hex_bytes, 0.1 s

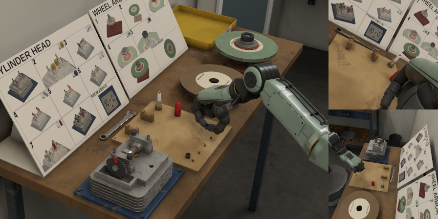R 166 873 1250, -4 100 6, -66 -7 75, 1, tips 22 41 128, 25 68 131, 8 54 76, -13 51 68. Camera 918, 3 55 84, 100 -5 0

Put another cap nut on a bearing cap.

8E082475B7FD811733FFF800800800800800800800800800800800800
